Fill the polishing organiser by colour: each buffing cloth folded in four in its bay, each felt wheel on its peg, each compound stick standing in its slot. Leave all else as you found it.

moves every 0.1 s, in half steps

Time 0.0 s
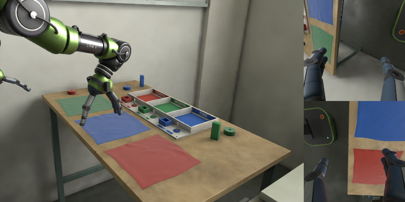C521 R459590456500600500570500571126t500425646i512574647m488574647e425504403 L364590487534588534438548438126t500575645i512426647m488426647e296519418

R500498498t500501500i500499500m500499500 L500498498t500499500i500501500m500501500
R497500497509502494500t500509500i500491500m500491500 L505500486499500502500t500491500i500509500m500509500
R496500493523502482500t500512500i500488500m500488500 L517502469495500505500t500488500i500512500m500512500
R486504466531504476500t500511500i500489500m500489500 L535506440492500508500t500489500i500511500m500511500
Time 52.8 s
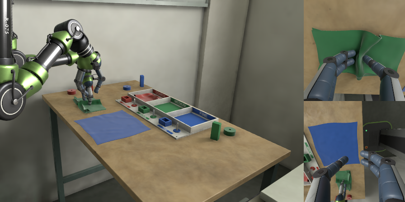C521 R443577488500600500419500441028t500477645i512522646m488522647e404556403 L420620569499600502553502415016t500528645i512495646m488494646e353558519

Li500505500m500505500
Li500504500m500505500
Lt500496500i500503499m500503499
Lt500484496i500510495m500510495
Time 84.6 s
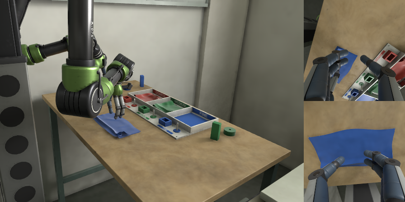C521 R464612509501600497560497420046t500468645i512531646m488531647e454557413 L440590545500600500548500588028t500523646i512478646m488478647e351548503

R500560500
R500542498
R500522498
hold
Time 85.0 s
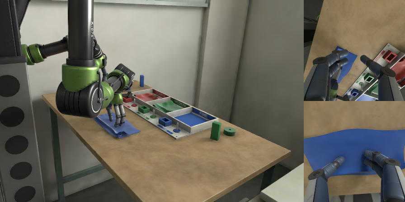C521 R464620509501600498561498421046t500468645i512531646m488531647e454557413 L440590545500600500548500588028t500523646i512478646m488478647e351548503

hold
hold
Rt500503501i500496500m500495500
Rt500504501i500495500
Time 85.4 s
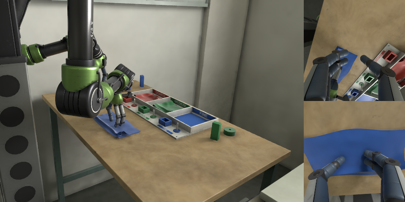C521 R464620509500600499561499421045t500468645i512531646m488531647e454557412 L440590545500600500548500588028t500523646i512478646m488478647e351548503

Rm500495500
Rt500505500i500495500m500495500
Rt500505500i500495500m500495500
Rt500505500m500495500
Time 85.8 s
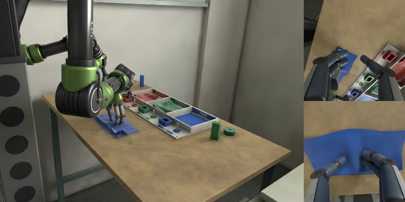C521 R464620510500600499561499421035t500472646i512524646m488524647e454557412 L440590545500600500548500588028t500523646i512478646m488478647e351548503

Rt500505500i500495500m500495500
Rt500505500i500496500m500495500
Rt500505500i500496500m500495500
Rt500505500i500495500m500495500
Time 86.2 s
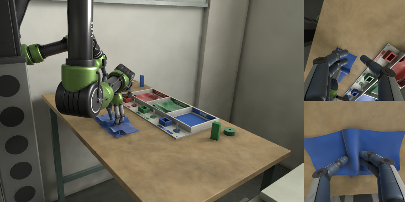C521 R464620509500600499561499420026t500477645i512519646m488519647e454557412 L440590545500600500548500588028t500523646i512478646m488478647e351548503

Rt500505500m500495500
R501508496498500499500t500505500i500496500m500495500
Rt500504500i500495500m500495500
Rt500504500m500495500
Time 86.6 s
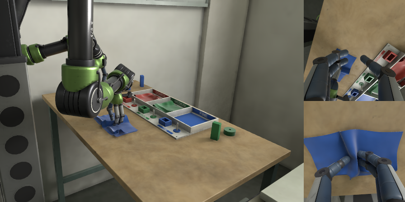C521 R464620509501600499561499421016t500481645i512515646m488514647e454557412 L440590545500600500548500588028t500523646i512478646m488478647e351548503

Rt500504500i500495500m500495500
Ri500495500m500495500
R499506496t500503501m500495500
Rt500503501i500495500m500495500
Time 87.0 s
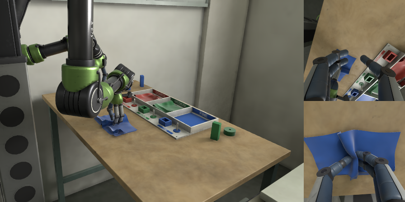C521 R464620509501600499561498421007t500485645i512510646m488509647e454557413 L440590545500600500548500588028t500523646i512478646m488478647e351548503

Rt500504500i500495500m500495500
Rt500504500i500495500m500495500
Rt500504500i500495500m500495500
Rt500499500i500495500m500495500
Ri500494500m500494500
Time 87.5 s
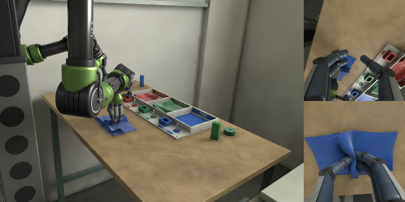C521 R464619509501600499561498420002t500487646i512506647m488505647e454557412 L440590545500600500548500588028t500523646i512478646m488478647e351548503

Rt500506498i500495498m500495498
R500508498t500517493i500489494m500488494
Rt500527486i500482489m500482489
Rt500529484i500480488m500480488
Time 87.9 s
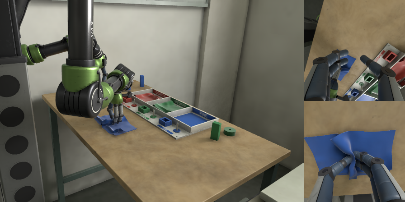C521 R464620509501600499561498420000t500487645i512503646m488503647e454557413 L440590545500600500548500588028t500523646i512478646m488478647e351548503

Rt500528485
R501504496 L504498499500498498500
R501506496 L516500496494488493500
L532506495488474484500
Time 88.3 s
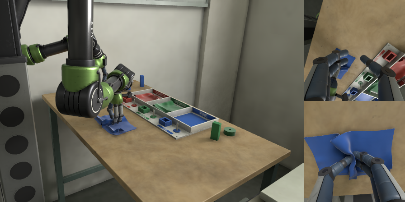C521 R464620509501600499561498421000t500487645i512503646m488504646e454557413 L442590545502600498545500589028t500523646i512478646m488478647e352548503

L553512492478454474500
L572516491467438467500
L585514494460426462500
L590514499456422463500
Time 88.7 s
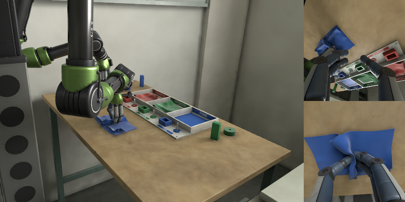C521 R464620509501600499561498421000t500487645i512503646m488504646e454557413 L454592543525596484511513598028t500523646i512478646m488478647e358551503

L590510508454420463500
R500504498 L589508518453418468500
R499484496 L585502529456418469500
R501458496 L583500538456420471500
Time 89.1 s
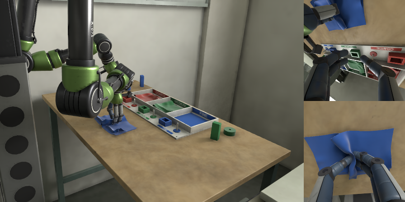C521 R464619509501600498561498420000t500487645i512503646m488504646e454557412 L470593546552583478471541586028t500523646i512478646m488478647e369555505

R500414498 L577496548459420473500
R500380500 L571496555458422477500
R498354500 L564494561458422479500
R501346504 L557496567459422483500
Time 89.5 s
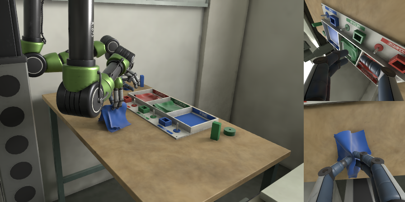C521 R464598509501600499561498421000t500487645i512503646m488504646e454557413 L483593556571570488445565553028t500523646i512478646m488478647e379557509

R517354527 L550496572459422485500
R534374556 L543496576462424486500
R554414592 L535496580462424486500
R571454617 L529498581462426488500
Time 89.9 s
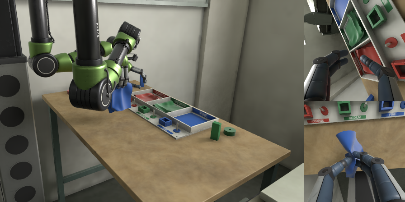C521 R470579520501600498561498420000t500487645i512503646m488504646e458559428 L491592569578563506437577508028t500523646i512478646m488478647e389558514

R587482627500502500500 L524498583461426491500
R601494622 L517500582459426493500
R617496606 L509500582458426496500
R631498586502500501500 L502502580458426496500
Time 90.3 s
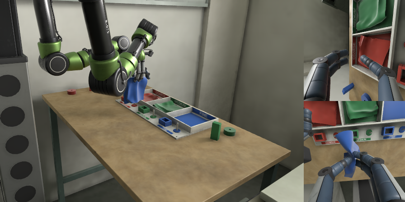C521 R488578540500600498560498420000t500487645i512503646m488504646e467555451 L494592584573564524446576463028t500523646i512478646m488478647e397558520

R646498560 L496502579458424497500
R655498540 L490504578459424499500
R657498523504500499500 L484502574457422502500
R653498513 L478502571455422502500
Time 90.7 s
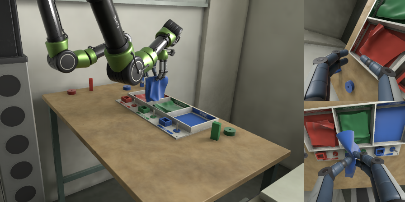C521 R511578547499600498560499420000t500487645i512503646m488504646e480549463 L493593597561570537468564430028t500523646i512478646m488478647e404557528

R629498509 L472502566454422505500
R600498505502502500500 L468500563450422508500
R558498503 L464498558449420512500
L459494553447420512500
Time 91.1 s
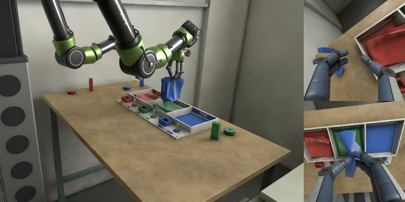C521 R531578549499600499560500420000t500487645i512503646m488504646e490543468 L486594609536585537510536407028t500523646i512478646m488478647e410555537

L457490545446420515500
L456484539444420517500
L455480535443422522500
L455478529444426523500
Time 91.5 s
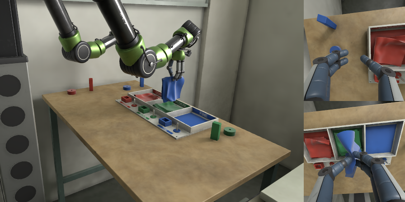C521 R531578549499600500559500420000t500487645i512503646m488504646e490543468 L478592616513598518551509414028t500523646i512478646m488478647e414550548

L462480523454438521500
L471482515465452518500
L483488506480470511500
L492494502
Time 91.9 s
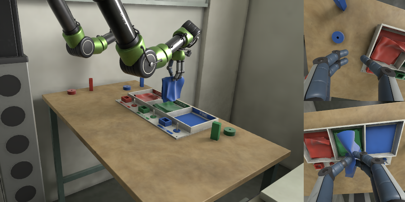C521 R531578549499600500559500420000t500487645i512503646m488504646e490543468 L474590619501600500572500430028t500523646i512478646m488478647e417546557

hold
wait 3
L499498496
R501498496
hold
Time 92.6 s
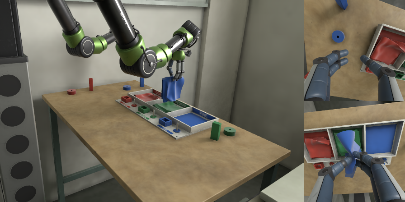C521 R531578549499600500559500420000t500487645i512503646m488504646e490543468 L473590619500600500572500431028t500523646i512478646m488478647e417546557

L499496496
hold
hold
hold
R501518494
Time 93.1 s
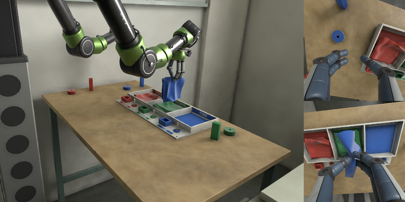C521 R531578549499600500559500420000t500487645i512503646m488504646e490543468 L473590618500600500572500431028t500523646i512478646m488478647e417546557

R505538488
R511556479
R519558469501500498500
R529548456
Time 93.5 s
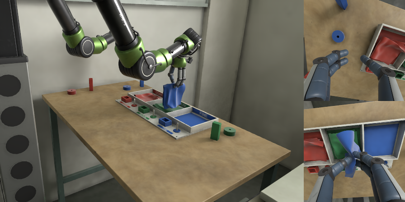C521 R533587545500600500560500420000t500487645i512503646m488504646e489544466 L473590618500600500572500431028t500523646i512478646m488478647e417546557

R537534446
R542524441
R542524441
R540526443
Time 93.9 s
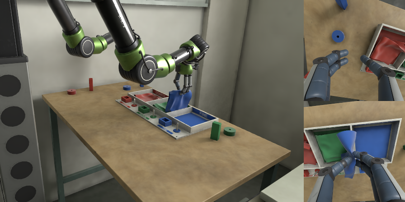C521 R540592536500600500560500420000t500487645i512503646m488504646e490546461 L473590618500600500572500431028t500523646i512478646m488478647e417546557

R539532446
R537536446
R535542449
R534546451
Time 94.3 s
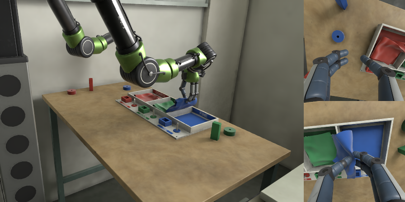C521 R547599527500600500560500420000t500487645i512503646m488504646e491547457 L473590618500600500572500431028t500523646i512478646m488478647e417546557

R532548453
R531550456
R529552458
R527550459
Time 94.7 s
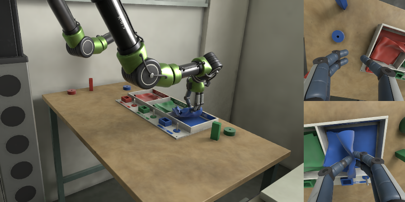C521 R551606521500600500560500420000t500487645i512503646m488504646e493548454 L474590618500600500572500431028t500523646i512478646m488478647e417546557

R526546461
R525538465
R520530473
R512518481
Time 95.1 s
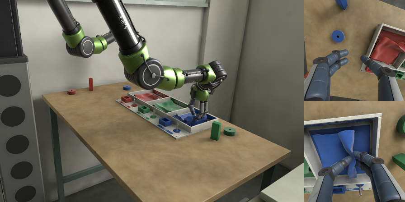C521 R556614515500600500560500420000t500487645i512503646m488504646e495547452 L474590618500600500572500431028t500523646i512478646m488478647e417546557

hold
R501502496
hold
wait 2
R500494498t500524487i500484490m500483490 L491512514500498500500t500509500i500492500m500491500
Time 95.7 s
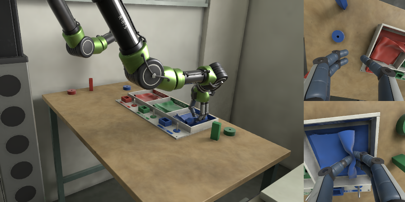C521 R557615514500600500560500420000t500487645i512503646m488504646e495547452 L474590618500600500572500431028t500523646i512478646m488478647e417546557

R500490498t500512494i500496496m500496496 L482530535500496500500t500517500i500483500m500483500
R498484499t500497500i500511500m500511500 L470552565500492502500t500519500i500482500m500481500
R496476501t500491501i500516501m500516500 L462566583500488502500
R495450503t500489502i500517502m500516501 L462564581502488501500i500493500
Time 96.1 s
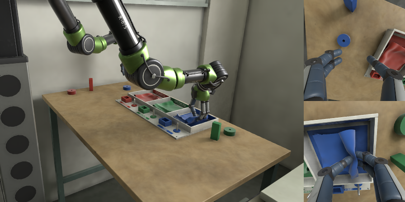C521 R557613514500600500560500420008t500486644i512511646m488511646e495547452 L470597628500600499575500434063t500541646i512461646m488461647e417543563

R495424503500502500500i500510501m500510501 L468552563502490500500
R500396492500512500500t500497500i500504500m500504500 L480530536
R508382471500526500500 L489512515
R523388439500548500500t500501500i500499500m500499500
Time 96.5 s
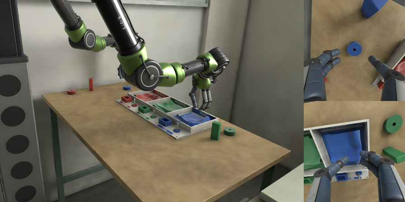C521 R557597513501600500555500416025t500478645i512521647m488521646e494548451 L466604636500600500578500437068t500543646i512458646m488458647e416539569

R537404411500566502500
R546420397500576502500
R547432394500578502500
R541446410500566500500 L500498498
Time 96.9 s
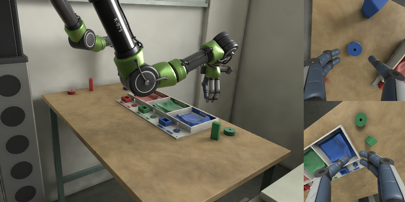C521 R563582498500600501517501401024t500479646i512520647m488520647e492551444 L466604636500600500578500437068t500543646i512458646m488458647e416539569

R531462431498552500500
R517476459498530500500
hold
R503494493
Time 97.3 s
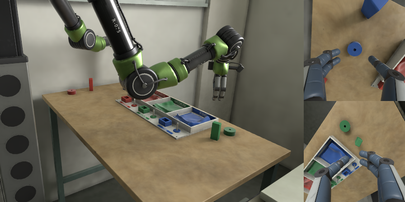C521 R567577489500600500494500400024t500479646i512520647m488520647e491551441 L466604636500600500578500437068t500543646i512458646m488458647e416539569

hold
R500498498
hold
hold
L500514498
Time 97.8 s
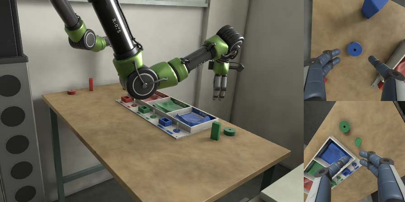C521 R568577489500600500494500400024t500479646i512520647m488520647e491551441 L466604636500600500578500437068t500543646i512458646m488458647e416539569

L500534498
L500556498
L500566498
L500562498
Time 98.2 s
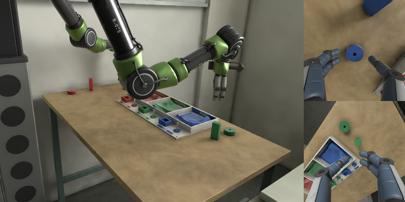C521 R568577489500600500494500400024t500479646i512520647m488520647e491551441 L466612636500600500578500437068t500543646i512458646m488458647e417538570

L500548498
L500528498
hold
hold
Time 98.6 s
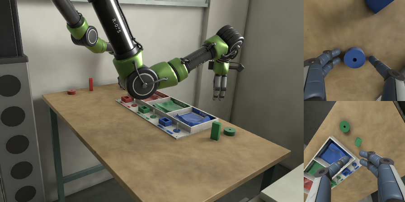C521 R568577489500600500494500400024t500479646i512520647m488520647e491551441 L466619637500600500578500437068t500543646i512458646m488458647e418535573

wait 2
Lt500495500i500505500m500505500
hold
Lt500495500i500505500m500505500
L497498497t500495500i500505500m500505500
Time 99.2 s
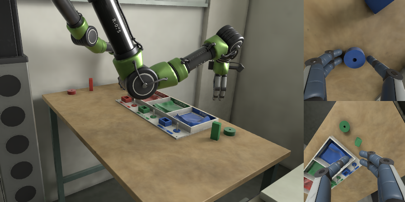C521 R568577489500600500494500400024t500479646i512520647m488520647e491551441 L466619637500600500578500437058t500538646i512463646m488463647e418536573

Lt500495500i500505500m500505500
Lt500495500i500505500m500505500
L500498498t500495500i500505500m500505500
Lt500495500i500505500m500505500
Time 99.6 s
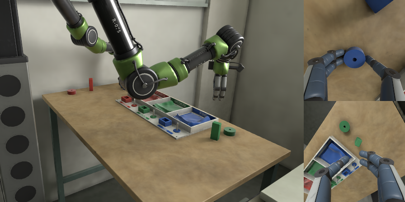C521 R568577489500600500494500400024t500479646i512520647m488520647e491551441 L466619636500600500578500437047t500533646i512468647m488468647e418536572

Lt500495500i500505500m500505500
Lt500495500i500505500m500505500
Lt500498500i500501500m500501500
Lt500493498i500504499m500505499
Lt500487496i500509498m500509498
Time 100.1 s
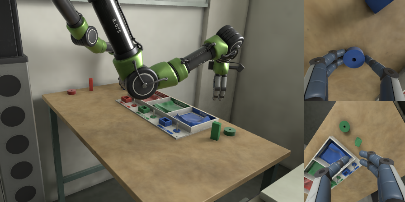C521 R568577489500600500494500400024t500479646i512520647m488520647e491551441 L466619636500600500578500437042t500530646i512470647m488470647e418536573

Lt500484495i500512497m500513497
L500486498
L498464499t500485496i500513497m500514497
L503436487
